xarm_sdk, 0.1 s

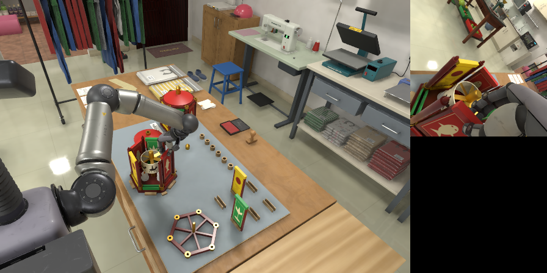R 307 -465 198, 0 0 -100, 87 49 0, 7, tips 12 28 105, 20 48 105, 5 49 106, -8 36 47. Base. Camera -423 -147 931, 64 -44 -63, -53 -84 5
arm.set_servo_cartesian([307.3, -464.5, 198.4, 180.0, -0.2, 119.5])
arm.set_gripper_position(78)
arm.move_thumb(12.3, 28.5, 104.6)
arm.move_index(20.3, 47.9, 105.2)
arm.move_middle(5.2, 49.0, 105.5)
arm.move_ring(-8.3, 35.7, 47.2)
base.move(0.0, 0.0, 0.0)

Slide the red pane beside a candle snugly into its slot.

arm.set_servo_cartesian([305.5, -464.0, 197.4, 179.3, 1.5, 118.0])
arm.set_gripper_position(0)
arm.move_thumb(13.5, 42.1, 100.0)
arm.move_index(19.0, 42.1, 103.3)
arm.move_middle(4.8, 43.2, 103.1)
arm.move_ring(-8.3, 35.3, 47.6)
base.move(0.2, 0.0, 0.0)
